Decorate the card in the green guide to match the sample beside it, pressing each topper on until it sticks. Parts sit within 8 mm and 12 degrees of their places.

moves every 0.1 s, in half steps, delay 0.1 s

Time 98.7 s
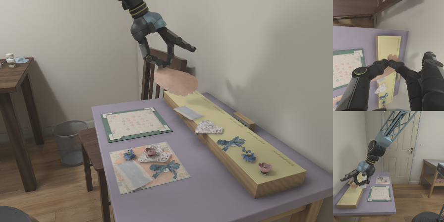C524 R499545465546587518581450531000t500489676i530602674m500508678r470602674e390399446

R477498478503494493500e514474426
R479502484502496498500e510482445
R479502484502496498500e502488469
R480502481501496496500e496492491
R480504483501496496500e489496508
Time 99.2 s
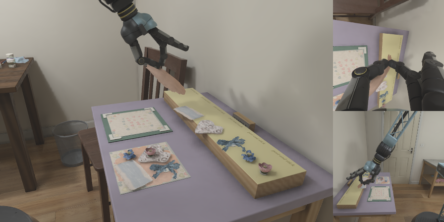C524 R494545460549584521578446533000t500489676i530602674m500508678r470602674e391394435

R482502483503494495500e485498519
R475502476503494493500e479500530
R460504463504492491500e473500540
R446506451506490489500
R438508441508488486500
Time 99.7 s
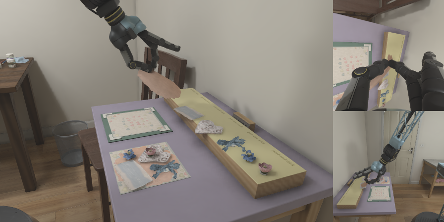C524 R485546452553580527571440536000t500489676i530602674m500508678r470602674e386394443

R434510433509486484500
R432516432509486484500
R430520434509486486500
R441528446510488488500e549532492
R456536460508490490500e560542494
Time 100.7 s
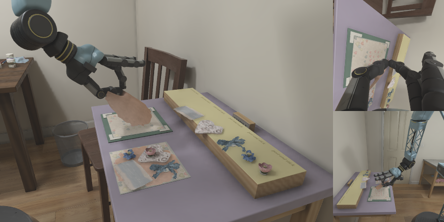C524 R464562435562565545553424538000t500489676i530602674m500508678r470602674e404412449

R489552516e525564546
R489548514e514568560
R488544512e510562553
R490538512e510548533
R492532512e510536520
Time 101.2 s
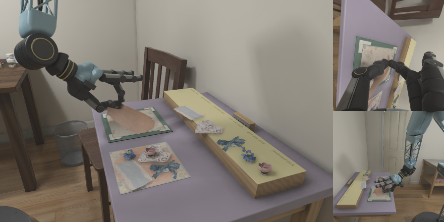C524 R461575438562565545552424538000t500489676i530602674m500508678r470602674e408428461

R494526509e509526513
R495518507
hold
hold
hold
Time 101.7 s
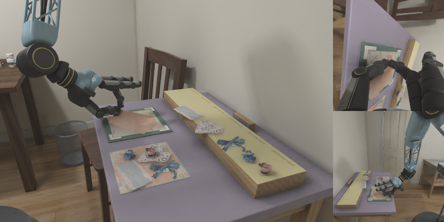C524 R460579440562565545552424538000t500489676i530602674m500508678r470602674e410432463

hold
hold
R502500500500496500500
R502500500500490500500
R502500498500488500500
R502500498500486500500
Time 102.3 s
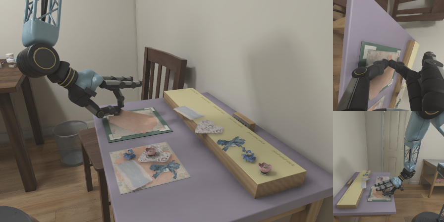C524 R460579440560565547551424540000t500489676i530602674m500508678r470602674e411432462

R502500498500486500500
R502500498500488500500
R502500500
hold
hold
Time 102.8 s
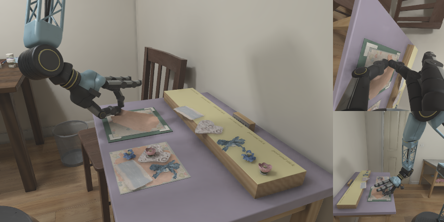C524 R461579440556565552547424545000t500489676i530602674m500508678r470602674e413433460

hold
hold
R500506502495498505500
R500510502490498512500t500506497i500505497m500493497r500505497
R503508504487500515500t500502499i500502499m500498499r500502499
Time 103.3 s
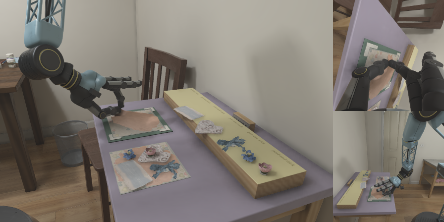C524 R461580440554567551548426547000t500489676i530602674m500508678r470602674e411432461

R505502503483502518500t500499500i500501500m500501500r500501500
R505498505479504520500i500499500r500499500
R505500505478506525500
R505502505479512527500
R507502505477516527500t500498500i500505497m500502500r500505497
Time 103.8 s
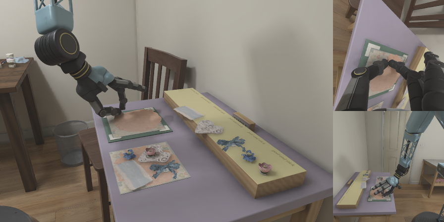C524 R462581441541583538562444555000t500488676i530601674m500510678r470601674e402421463

R507502505477518527500t500494500i500506497m500506500r500506497
R507502505479518527500t500497500i500510494m500503500r500510494
R507502503484518521500t500493500i500508495m500504500r500508495e507464450
R506502501487516519500t500490500i500510493m500506500r500510493
R504500499489514516500t500494500i500510492m500502500r500510492
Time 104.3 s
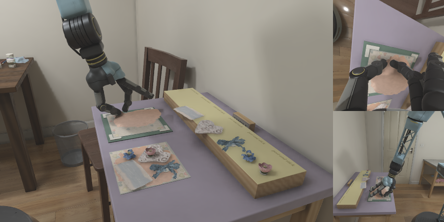C524 R463582442526595517580469551008t500483675i530612668m500514678r470612668e400412454

R506500501491510516500t500492500i500510492m500504500r500510492
R505502503491506516500t500491500i500509492m500505500r500509492
R502504502489504518500t500490500i500505496m500507500r500505496
R500506500489504518500t500491500i500505496r500505496
R500506500488504523500m500504500
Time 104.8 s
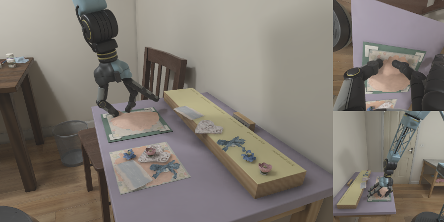C524 R464582442512599507587486547028t500471675i530621661m500522678r470621661e399416461

R504508499487502525500
R502506500486500523500t500496501i500503497m500505501r500503497
R498504498491500516500m500506501
R493502495t500495500m500511501
R491504494i500503497m500512502r500503497
